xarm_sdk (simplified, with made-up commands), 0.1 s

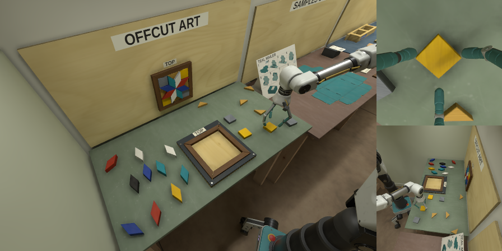R 297 -479 50, 0 0 -100, 98 -20 0, 73, tips 0 -43 200, 37 22 200, -37 21 200. Base. Camera 379 344 788, 34 -60 -73, -89 -45 -5
arm.set_servo_cartesian([296.8, -478.9, 50.4, 180.0, -0.1, 78.6])
arm.set_gripper_position(354)
arm.move_thumb(0.0, -42.9, 199.8)
arm.move_index(37.1, 21.6, 199.7)
arm.move_middle(-37.0, 21.4, 199.7)
base.move(0.0, 0.0, 0.0)

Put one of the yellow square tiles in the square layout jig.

arm.set_servo_cartesian([296.9, -478.7, 48.6, 180.1, 0.0, 78.6])
arm.set_gripper_position(356)
arm.move_index(36.8, 21.3, 199.7)
arm.move_middle(-36.8, 21.5, 199.8)
base.move(0.2, -0.1, 0.0)
